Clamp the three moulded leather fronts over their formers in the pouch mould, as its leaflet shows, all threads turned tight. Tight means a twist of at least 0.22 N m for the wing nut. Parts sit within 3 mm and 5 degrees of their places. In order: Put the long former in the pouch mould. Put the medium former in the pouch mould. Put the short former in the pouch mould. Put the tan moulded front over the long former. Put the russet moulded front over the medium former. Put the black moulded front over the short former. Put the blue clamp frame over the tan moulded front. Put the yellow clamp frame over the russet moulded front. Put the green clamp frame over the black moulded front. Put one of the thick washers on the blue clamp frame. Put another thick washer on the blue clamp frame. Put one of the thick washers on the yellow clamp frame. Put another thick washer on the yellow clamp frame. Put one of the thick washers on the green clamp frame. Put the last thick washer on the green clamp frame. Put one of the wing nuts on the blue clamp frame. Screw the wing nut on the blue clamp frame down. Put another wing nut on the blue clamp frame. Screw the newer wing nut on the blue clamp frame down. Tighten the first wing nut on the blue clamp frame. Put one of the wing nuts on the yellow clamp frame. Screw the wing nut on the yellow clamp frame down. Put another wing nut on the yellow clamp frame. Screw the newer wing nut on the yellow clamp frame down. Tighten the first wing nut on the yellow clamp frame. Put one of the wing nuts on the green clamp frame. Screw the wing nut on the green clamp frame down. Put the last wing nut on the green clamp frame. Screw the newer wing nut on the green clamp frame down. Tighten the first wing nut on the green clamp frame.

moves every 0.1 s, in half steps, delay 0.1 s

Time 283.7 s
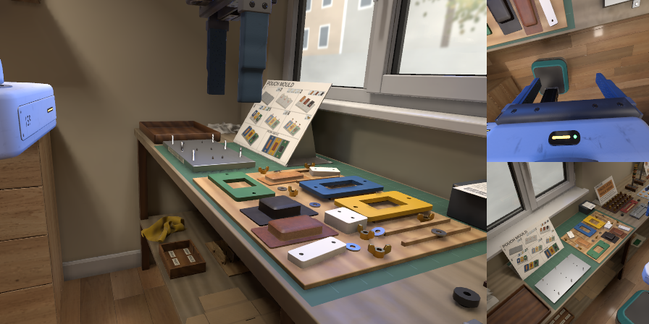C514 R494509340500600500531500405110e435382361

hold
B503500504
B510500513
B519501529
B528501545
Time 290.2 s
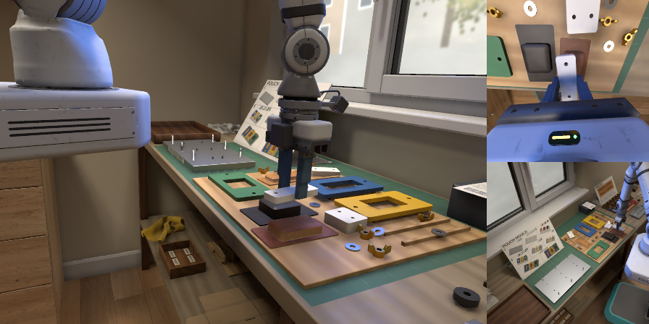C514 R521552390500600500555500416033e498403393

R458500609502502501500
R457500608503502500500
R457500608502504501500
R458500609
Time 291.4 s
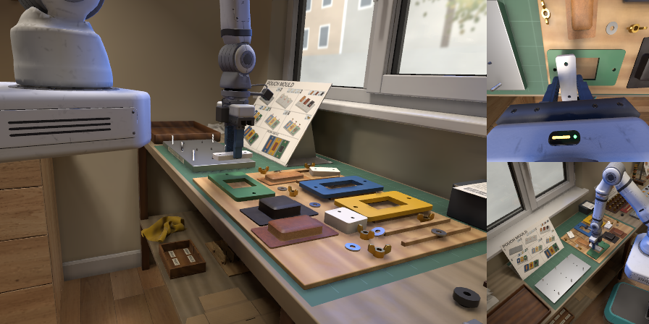C514 R495552458500600500550500413033e480402446

R457500611
R457500611502502501500
R458500609502502501500
R460500608502502501500
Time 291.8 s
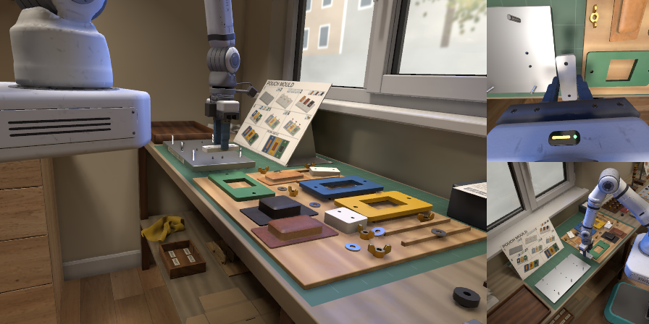C514 R486552481500600500548500412033e469405458

R460498608502502501500
R458498609502504501500
R457498608
R457500608500502500500
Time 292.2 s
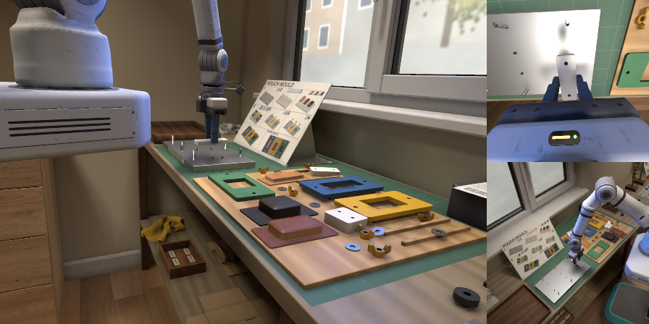C514 R478552504500600500546500411033e459409468

R458500607501502498500
R458500607
R458498607502502501500
R458498607502504501500
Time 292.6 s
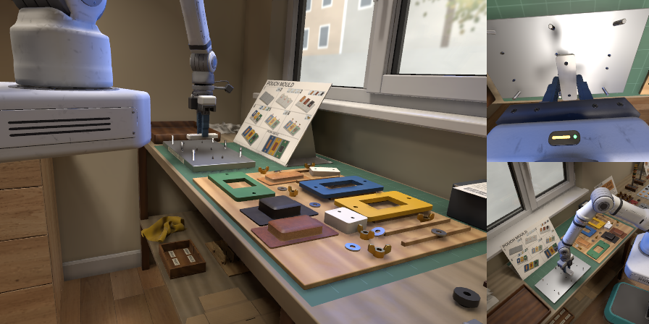C514 R469552527500600500545500411033e451417477

R460500608
R458506607500502500500
R460514601500502500500
R473532570
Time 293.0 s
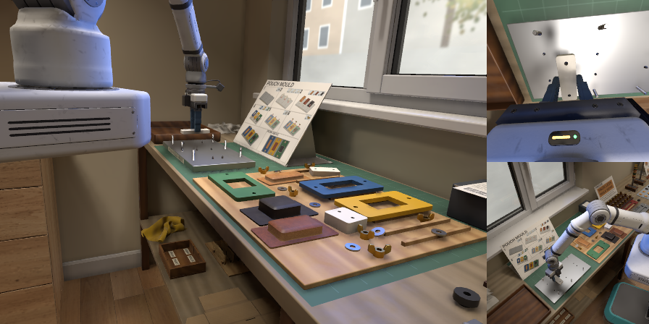C514 R461553550500600500543500410033e445428486

R486544537503502500500
R495534514
hold
hold
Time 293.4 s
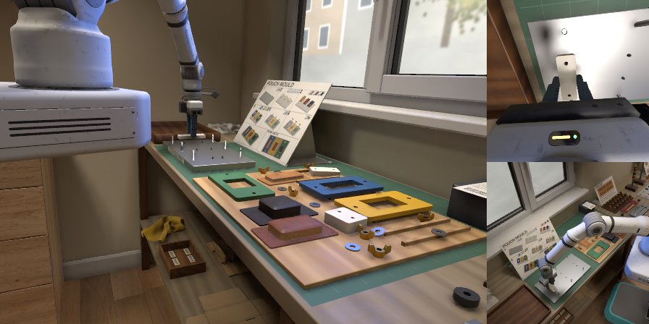C514 R457560560500600500542500409033e442440491

hold
R508500499
R516500499500498500500
R513504500
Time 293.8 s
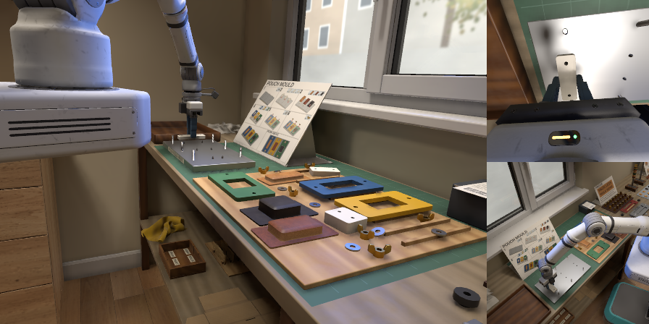C514 R457560560500600500542500409033e443440491

R506506499
R500512497
R500516497
R500518500
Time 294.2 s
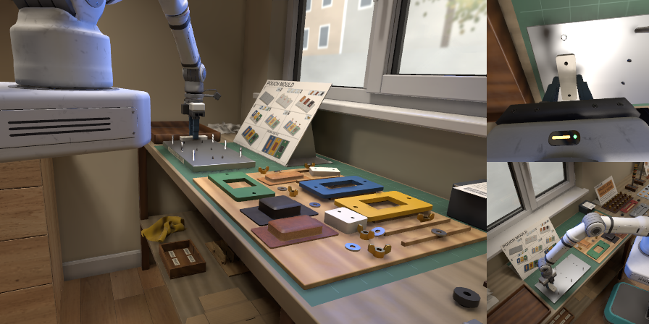C514 R459561560500600500542500409033e444441491

R500514500
hold
hold
hold
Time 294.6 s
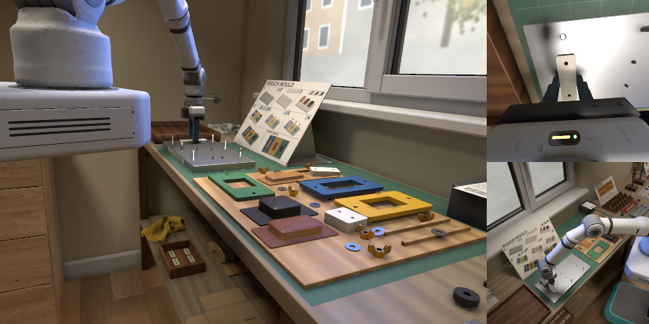C514 R459564560500600500542500409033e444444492

R500500500500500500512
hold
hold
R500500500
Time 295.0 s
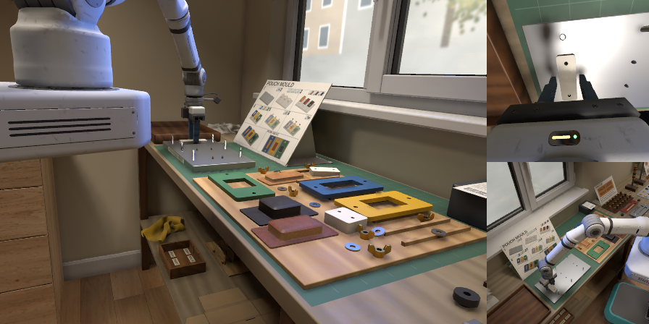C514 R459564560500600500542500409045e444444492

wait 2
R502468497500502500515
R510440490
R536436470500504500500
R562456446500508500500
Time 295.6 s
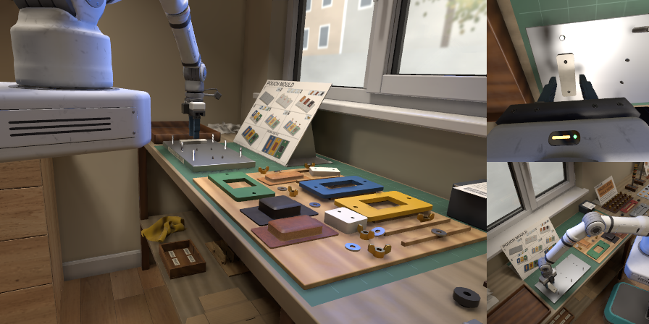C514 R459558559500600500542500409046e444439490

R579476434500510500500
R582488430500510500500
R582496427500510500500
R582500427498510499500
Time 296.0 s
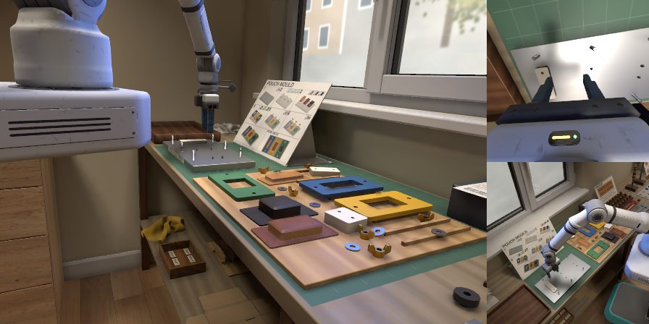C514 R474552546500600501536501407060e453428483

R582500427498510499500
R583500428500510500500
R583500428500512500500
R583500428498510499500
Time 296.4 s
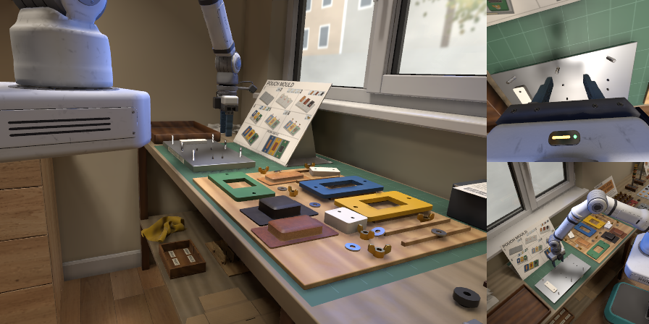C514 R491552531500600501529501404060e464423476

R583498428498510499500
R582500427500510500500
R583500428500510500500
R585500429500510500500
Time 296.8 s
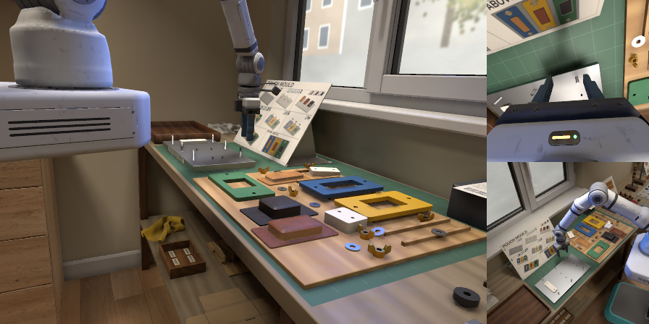C514 R509552516500600501521501402060e475421468

R585498432498510499500
R585498432498510499500
R585500432500510500500
R587500433500512500500
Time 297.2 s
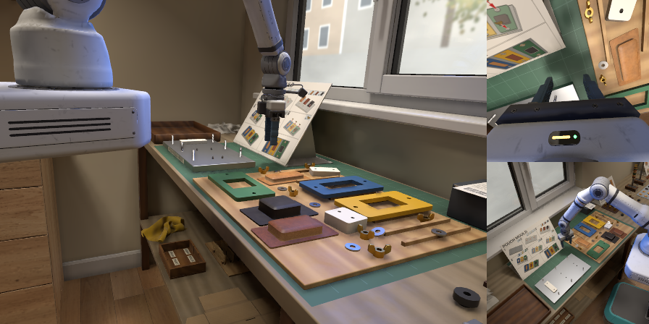C514 R526552501500600501514501401060e485421459

R589500434498510499500
R590500438498510499500
R594504447500510500500
R594510457500510500500
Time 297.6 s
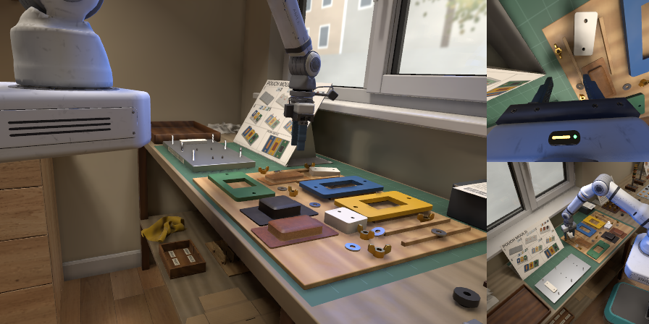C514 R545552487500600500507500400060e495424450

R570528471498508499500
R543538483498506499500
R518528493
hold
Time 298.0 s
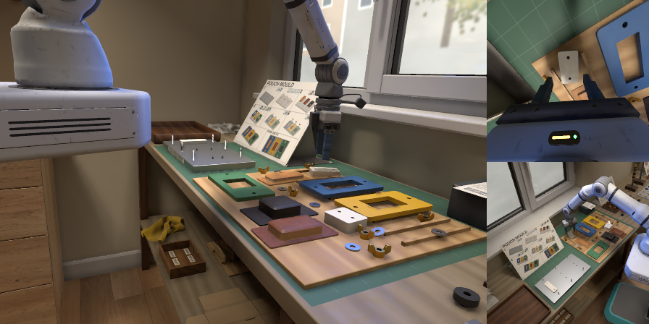C514 R560557480499600500501500400060e504433446

R500500500
hold
R500502500
R504518498
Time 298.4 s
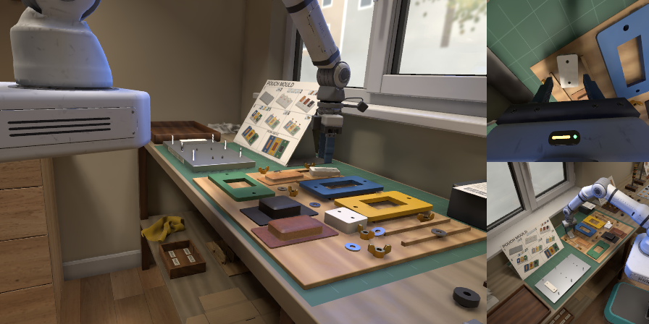C514 R561559480500600500500500400060e504434446

R505534496
R505542496
R503536500
R500520500
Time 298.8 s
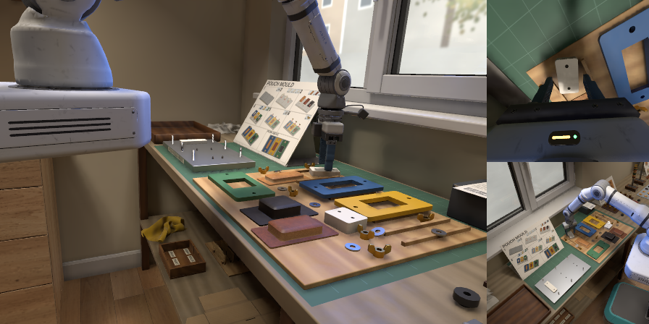C514 R562564480500600500500500400060e506439447

hold
hold
R500500500500500500460
R500500500500500500460
R498500499500500500460
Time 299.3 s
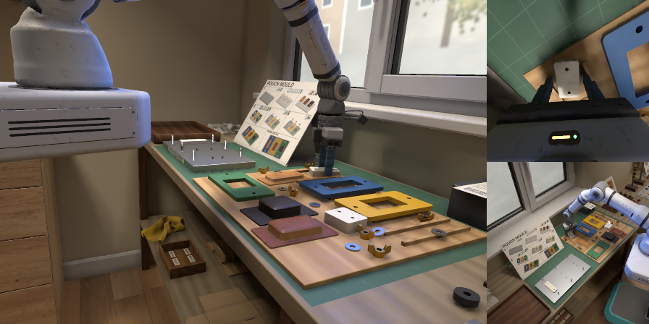C514 R562567480500600500500500400058e506441447

R498498499500500500460
R500498500500500500490
R500500500500500500490
R500500500500500500490
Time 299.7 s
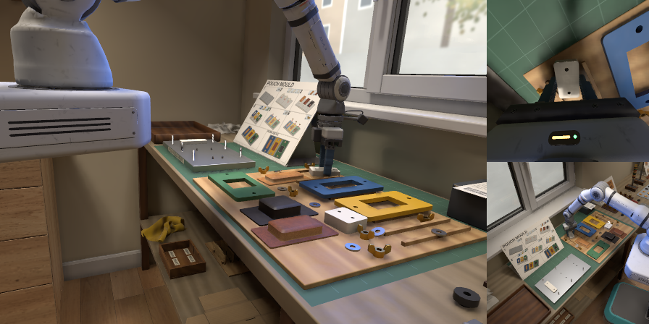C514 R562567480500600500500500400043e506441447

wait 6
R497468500
R492436504500498500500
R465426516501494498500
R434440527500490500500
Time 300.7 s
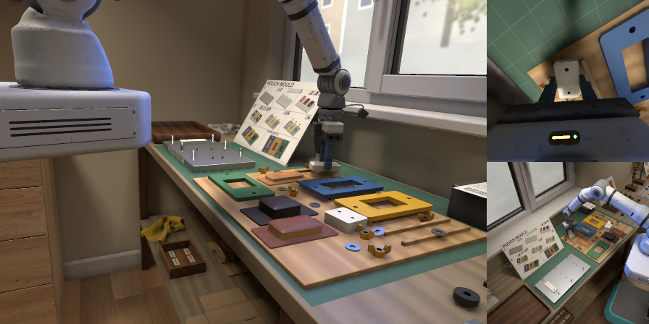C514 R561561480500600500501500400043e505436446

R411462537500488500500
R403482541499488502500
R399494543499488502500
R400498544500486503500
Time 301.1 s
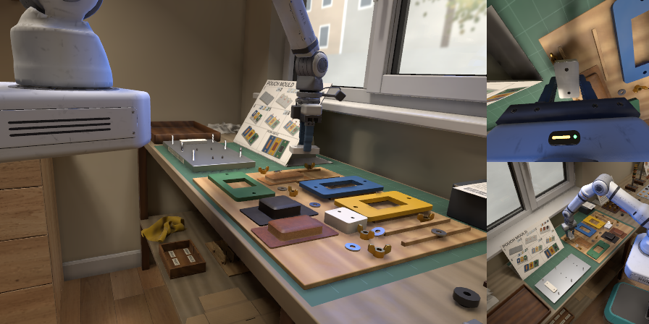C514 R545552487501600500508500400043e495423451

R399498546502486501500
R401500547500488500500
R401500550500488500500
R402500551502488501500
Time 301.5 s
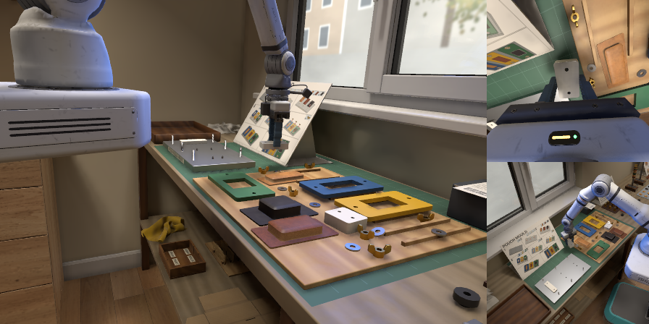C514 R524552497500600500518500402043e484418458

R404498552502488501500
R404498555500488500500
R406500559499486502500
R410500561499486502500
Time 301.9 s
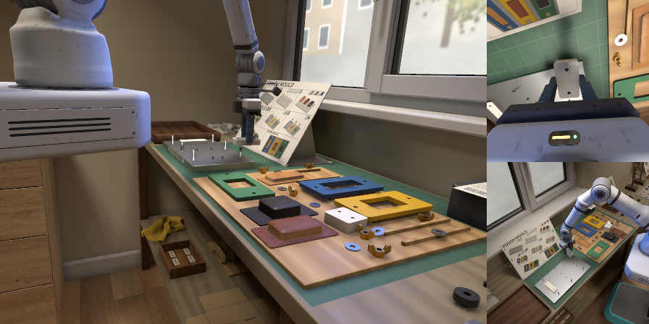C514 R503552508500600500527500404043e473416466

R411500563502488501500
R410500564502488501500
R411504566500488500500
R418510563500488500500
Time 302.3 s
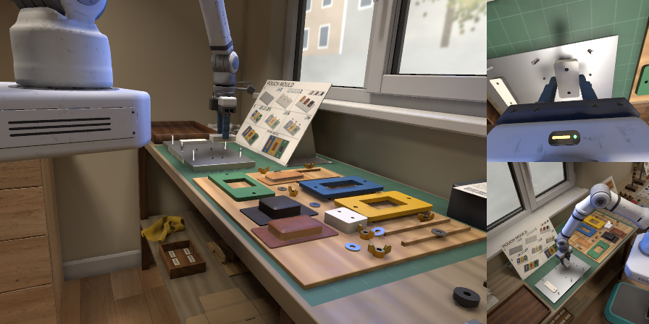C514 R485552522500600500536500407043e461417474

R441526543502490501500
R467538523502494501500
R488528509
hold
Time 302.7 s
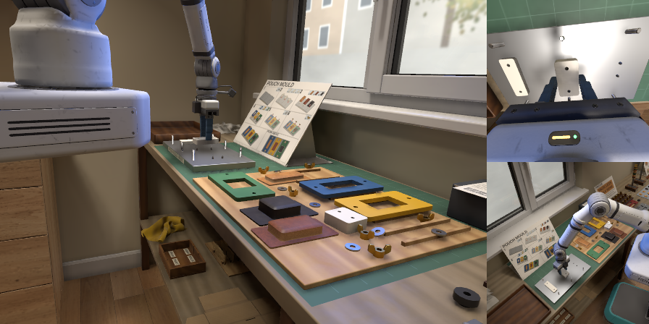C514 R472557531500600500542500409043e453423480

hold
R501500498
hold
R498502499
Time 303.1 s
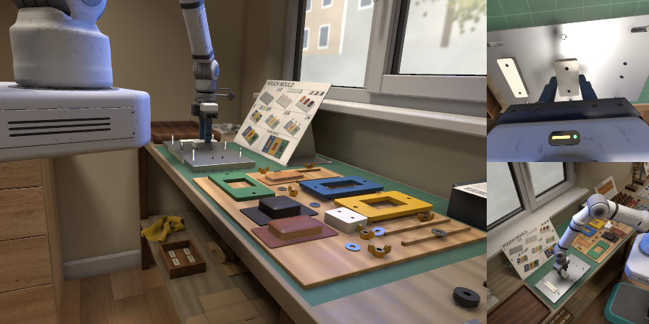C514 R472559532500600500542501409043e453424481

R498502496
R500508497
R500514500
R500516500
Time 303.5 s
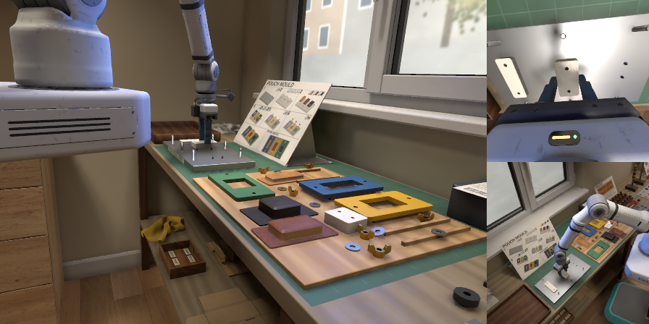C514 R471560531500600500542500409043e453424481

R500514500
hold
hold
hold
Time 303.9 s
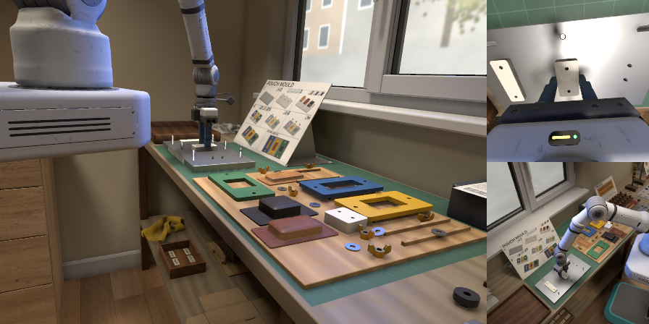C514 R471562531500600500542500409043e454426482

R500500500500500500512
hold
hold
hold
R498500499
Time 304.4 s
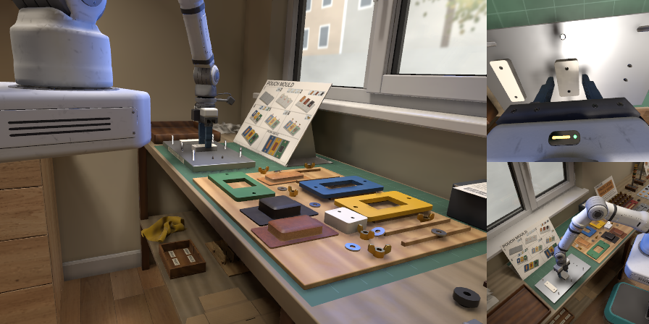C514 R471562531500600500542500409055e454426482

hold
hold
hold
R504470495500500500509
R509442485
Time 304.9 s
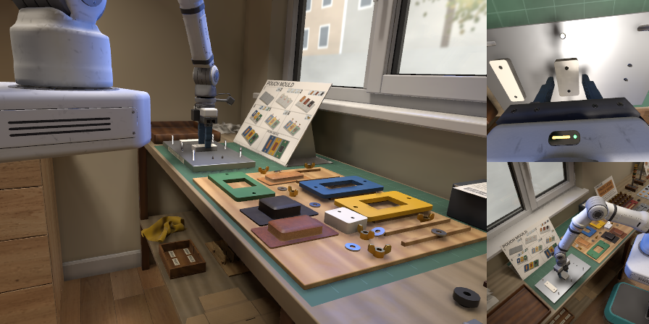C514 R471562531500600500542500409055e454426482

R528444454
R546466424500498500500
R555486409
R558494406500498500500
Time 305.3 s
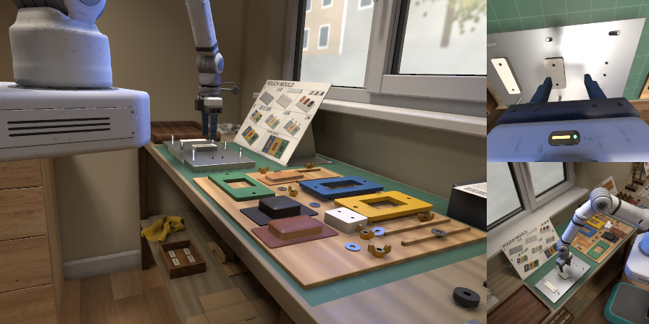C514 R477553522500600500543501410064e457416475

R556498404
R556500404498498499500
R556500404498498499500
R556500404498496499500
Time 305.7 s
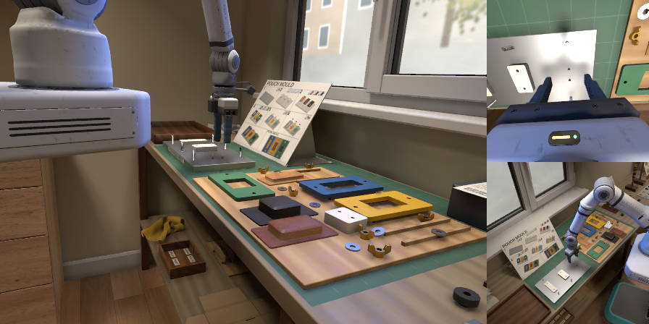C514 R487552505499600501543501410064e466411466

R558500406
R559500404500498500500
R557500403
R556500404498498499500
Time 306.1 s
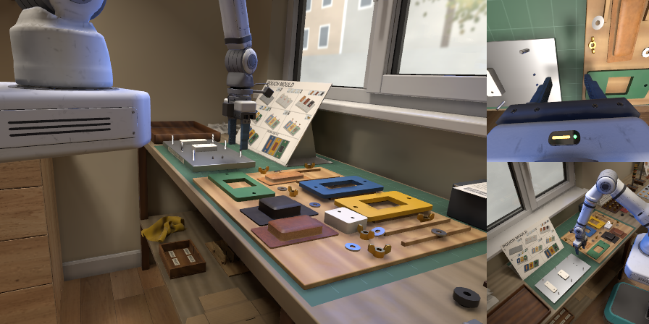C514 R500552482500600501546501411064e476407455

R558500406498498499500
R558500406
R559498404500498500500
R556498404
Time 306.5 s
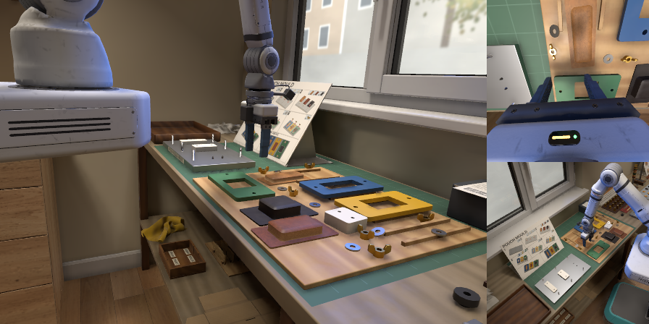C514 R511552465500600501547501412064e486406443

R556500404498498499500
R556500404497498500500
R556500404497498500500
R556500404498498499500
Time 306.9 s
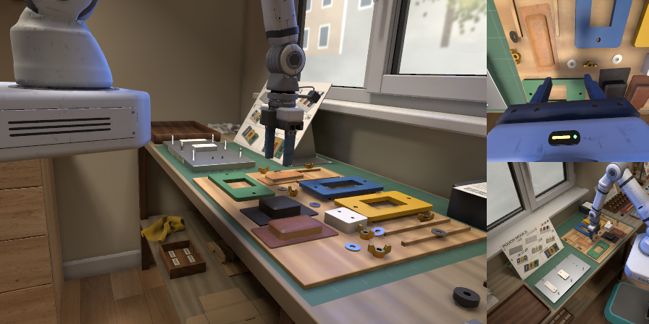C514 R524552442499600501548501412064e494406429

R558500406
R558500406500498500500
R556500404500496500500
R557500403
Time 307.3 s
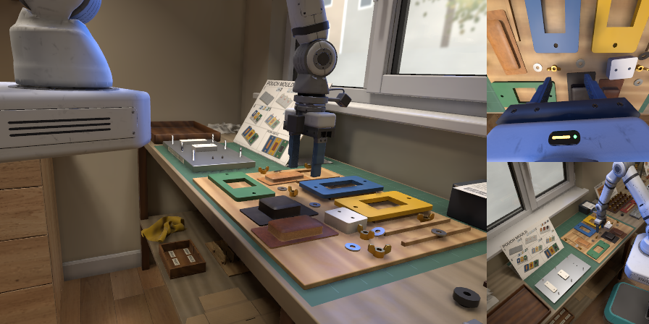C514 R536552422499600501549501413064e501408414

R558504406498498499500
R554510410
R542520429498498499500
R528530451
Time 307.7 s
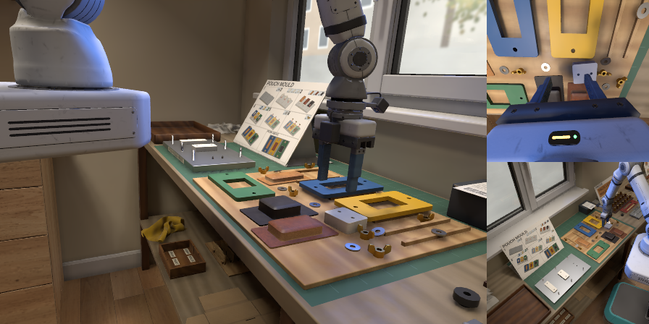C514 R548553402500600501551501414064e506411401

R516522477
hold
hold
hold
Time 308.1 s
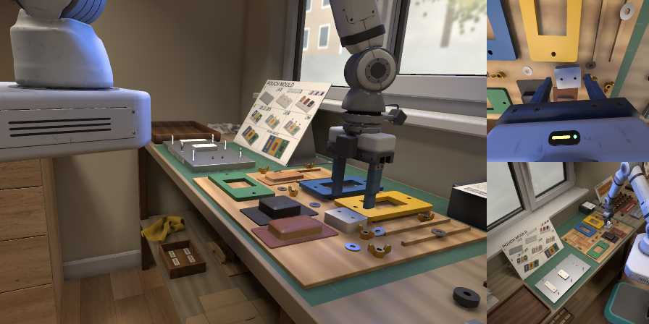C514 R551557396500600501552501414064e509416397

R500518500
R501536498
R501544498
R500540500
